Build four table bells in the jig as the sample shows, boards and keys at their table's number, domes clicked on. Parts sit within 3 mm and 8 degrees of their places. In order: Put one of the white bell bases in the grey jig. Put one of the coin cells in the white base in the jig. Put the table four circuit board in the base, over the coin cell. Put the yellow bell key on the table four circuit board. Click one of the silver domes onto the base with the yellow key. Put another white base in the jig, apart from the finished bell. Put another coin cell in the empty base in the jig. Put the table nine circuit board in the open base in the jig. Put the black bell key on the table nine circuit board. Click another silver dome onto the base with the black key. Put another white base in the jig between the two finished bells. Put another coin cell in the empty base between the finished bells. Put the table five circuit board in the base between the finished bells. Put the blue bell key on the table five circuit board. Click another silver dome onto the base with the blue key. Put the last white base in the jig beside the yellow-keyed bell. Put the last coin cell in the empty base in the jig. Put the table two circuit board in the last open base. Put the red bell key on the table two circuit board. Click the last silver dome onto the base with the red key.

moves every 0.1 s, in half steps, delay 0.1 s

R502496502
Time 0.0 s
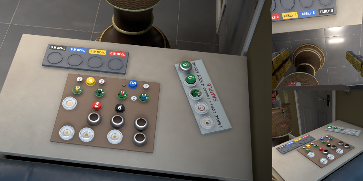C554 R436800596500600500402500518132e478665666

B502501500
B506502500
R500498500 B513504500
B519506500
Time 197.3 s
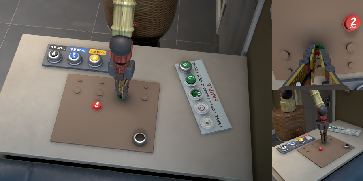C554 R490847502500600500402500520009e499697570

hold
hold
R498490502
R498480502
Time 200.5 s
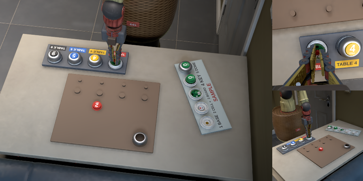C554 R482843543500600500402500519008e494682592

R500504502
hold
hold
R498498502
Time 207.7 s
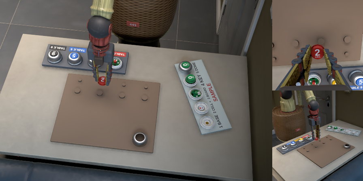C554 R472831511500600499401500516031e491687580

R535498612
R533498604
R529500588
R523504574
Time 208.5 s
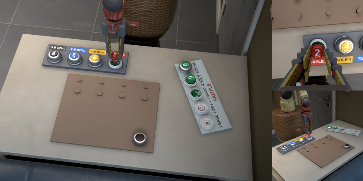C554 R482834543500600499401500516031e496676598

R500506504
hold
hold
hold
R498502502
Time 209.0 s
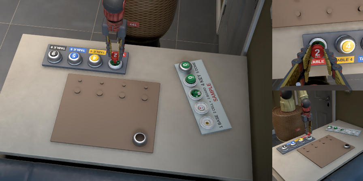C554 R483835544500600500401500516031e496677597

R496508502
R496514500
R498516500
R498516502
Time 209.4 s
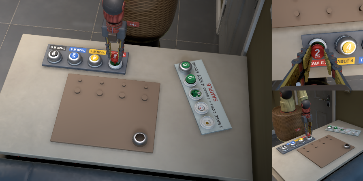C554 R482838543500600500401500516031e496679596

R498514502
R500510502
R500506502
R500504502
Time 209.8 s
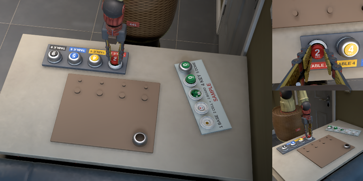C554 R482841543500600500401500516031e495681593

R498502502
hold
R500498502
R500498502
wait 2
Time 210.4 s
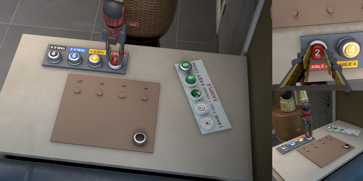C554 R482842543500600500401500516031e495681593

R498498502500500500538
hold
hold
hold
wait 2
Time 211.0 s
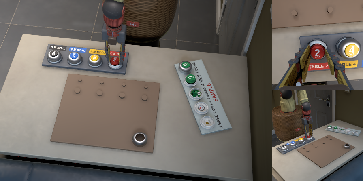C554 R482842543500600500401500516044e495682592

hold
hold
hold
hold
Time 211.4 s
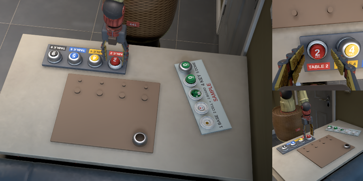C554 R482842543500600500401500516069e495682592

R500490502
R500476502
R504466486
R512466458
R521474422
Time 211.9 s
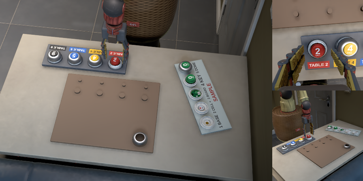C554 R482839542500600500401500516069e496680594

R527484394
R531492380
R533496378
R533496380
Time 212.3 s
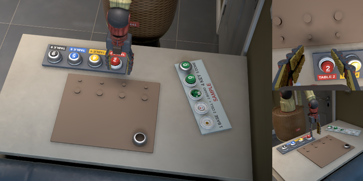C554 R488835522500600500401500516069e499683585

R533496382
R531496380
R531498378
R531498378
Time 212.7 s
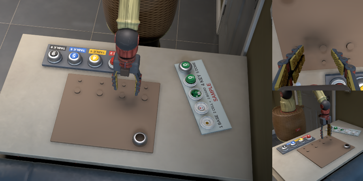C554 R495835496500600501401499516069e502693571

R531498380
R531496384
R527498394
R523500410
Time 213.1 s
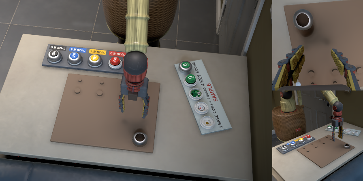C554 R502835470500600501401499516069e506707557

R519506428
R513510448
R506516468
R502514486
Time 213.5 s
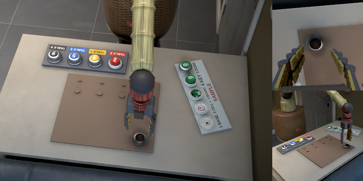C554 R507837454500600501401500516069e508721548

R500510496
R500504500
hold
hold
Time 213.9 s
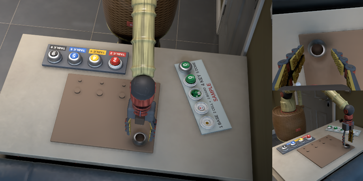C554 R507840451500600500401500516069e508724547

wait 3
R498496504
hold
hold
R498494504
hold
hold
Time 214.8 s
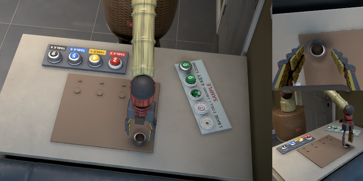C554 R507840451500600500401500516069e508724547

R498504502
R498512502
R498522504
R500524504
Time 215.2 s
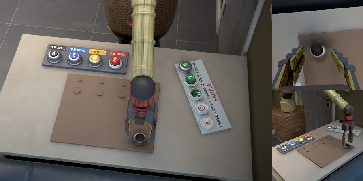C554 R507842451500600500401500516069e508725546

R500524504
R500518502
R498512502
R498508504
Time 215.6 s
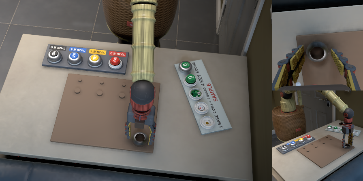C554 R507847451500600500401500516069e508729545

hold
R498498504
R498496502
hold
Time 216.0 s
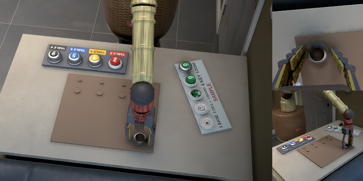C554 R507849451500600500401500516069e508729545

hold
hold
R500496504500500500475
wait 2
R498496502
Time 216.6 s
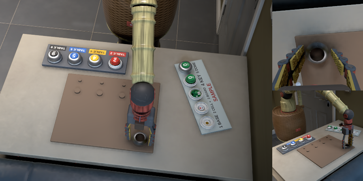C554 R507849452500600500401500516069e508730545

hold
hold
hold
hold
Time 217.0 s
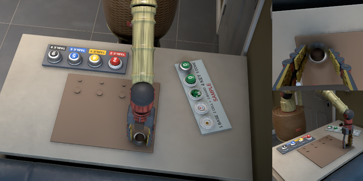C554 R507849451500600500401500516056e508730545

hold
hold
R500492502
R500480504
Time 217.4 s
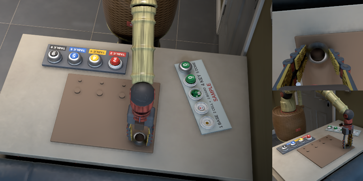C554 R507849451500600500401500516056e508730545

R498464504
R496440512
R492426526
R483428560
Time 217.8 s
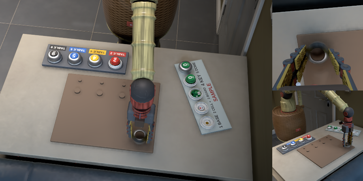C554 R507843452500600500401500516055e508725547

R473446596
R467468620
R463484630
R463496636
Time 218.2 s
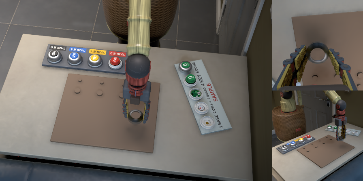C554 R502832469500600499401500516055e506705559

R463498634
R463498634
R463498636
R463496636
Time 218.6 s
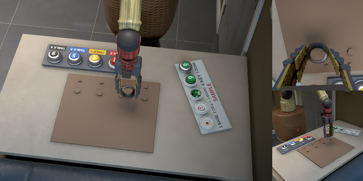C554 R495832497500600499401500516055e502690574

R463496634
R465498626
R467500614
R473502596
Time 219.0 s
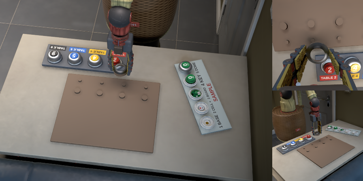C554 R488831524500600499401500516055e499680590

R479504578
R485508558
R488512538
R494512520
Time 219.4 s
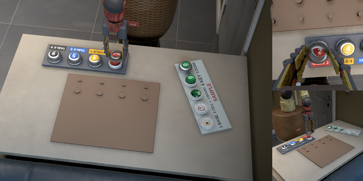C554 R483833541500600499401500516055e497677598

R498510508
R500504502
hold
R498498502
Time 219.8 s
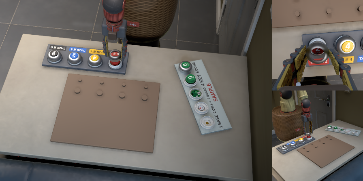C554 R482836543500600500401500516055e496678597

hold
hold
hold
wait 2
R500498502
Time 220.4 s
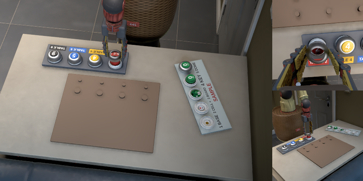C554 R482836543500600500401500516055e496678597

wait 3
R500504500
R500512500
R500520502
R498524502
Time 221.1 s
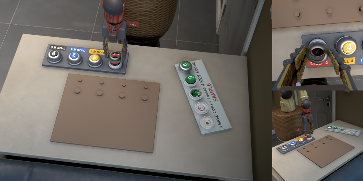C554 R482838543500600500401500516055e496679596

R498524502
R498520502
R500514502
R500510502
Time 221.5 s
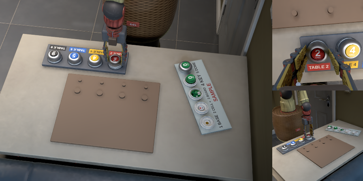C554 R482843543500600500401500516055e495682592

R500506502
R498508502
R498512502
R500516504
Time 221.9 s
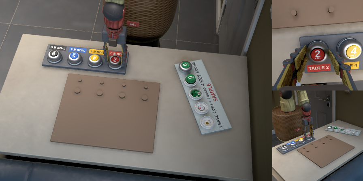C554 R482844543500600500401500516056e495683591

R500516504
R500518504
R500520506
R500524506
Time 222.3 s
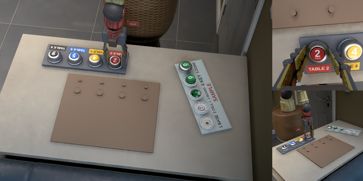C554 R482845543500600500401500516055e494684590

hold
hold
R500516506
R500510504
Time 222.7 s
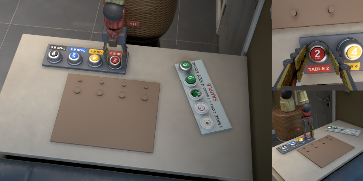C554 R482845543500600500401500516055e494684590

hold
hold
R500504506
R500500506
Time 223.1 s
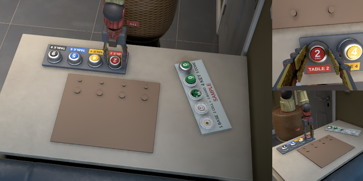C554 R482845543500600500401500516055e494684590

R500498506
R500496506
hold
hold
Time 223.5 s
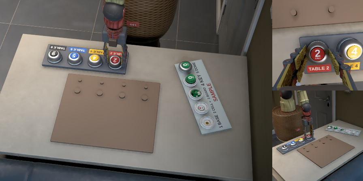C554 R482845543500600500401500516055e495683591

hold
hold
R498500502
R498504502
R500506502
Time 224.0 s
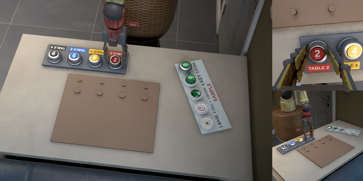C554 R482845543500600500401500516055e494683591

R500510504
R500514504
R500516504
R500516504
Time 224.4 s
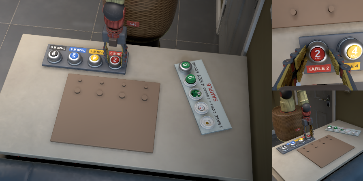C554 R482845543499600499401500516056e494684591

R500516504
hold
hold
R500508504
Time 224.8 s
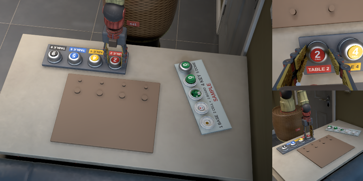C554 R482846543500600499401500516055e494684590

R500502504
hold
hold
R500508504
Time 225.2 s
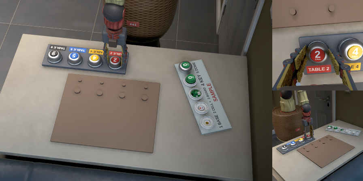C554 R482846543500600500401500516055e494684590

R500512504
R500516506
R500520506
hold
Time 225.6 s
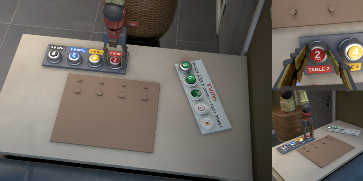C554 R482846543500600499401500516055e494684590

hold
R500512504
R498504504
R498502504
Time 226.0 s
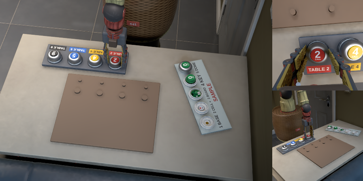C554 R482846543500600500401500516055e494684590

hold
hold
R500496504500500500500
hold
hold
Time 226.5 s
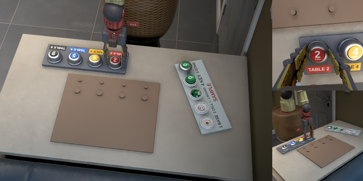C554 R482846543500600500401500516055e494684590

hold
hold
R498498502500500500510
R498498502500500500509
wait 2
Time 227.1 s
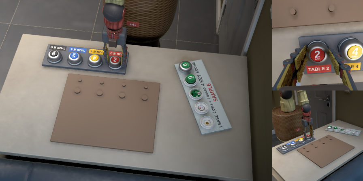C554 R482846543500600500401500515055e494684590

hold
hold
R500496502
R500492502
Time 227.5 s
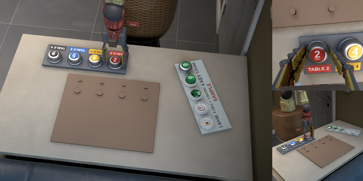C554 R482846543500600500401500516065e494684590

R498488502
R498478502
R498472502
R500472502
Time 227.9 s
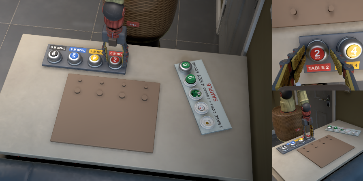C554 R482844544500600500401500515065e494683592

R500480502
R500488502
hold
hold
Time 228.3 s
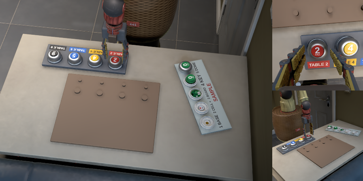C554 R482840544500600500401500515064e495680594

R498498504500500500474
hold
hold
hold
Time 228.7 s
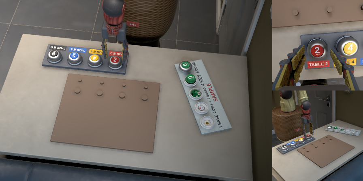C554 R482840544500600500401500515064e495680594

hold
hold
hold
hold
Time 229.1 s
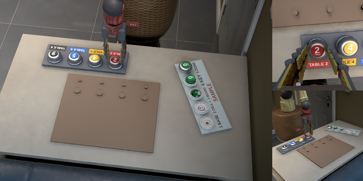C554 R482840544500600500401500515046e495680594

hold
R500500502
R500506502
R500508502
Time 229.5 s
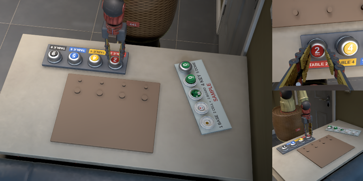C554 R482840544500600500401500516038e495680594

R500510504
R500512504
R500516504
R500520506
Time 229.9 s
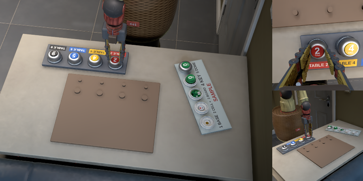C554 R482841544500600499401500515039e495681593

R500524506
R500528506
R500530506
R500532506
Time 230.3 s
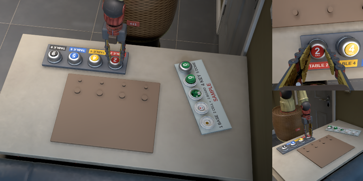C554 R482841544500600499401500515040e495681593

hold
R498524506
R498512506
R498508504
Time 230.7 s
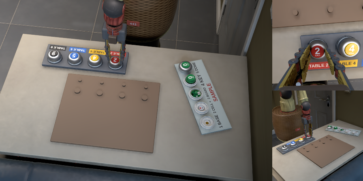C554 R482841544500600499401500515040e495682593

hold
hold
R500494504500500500530
R498478504
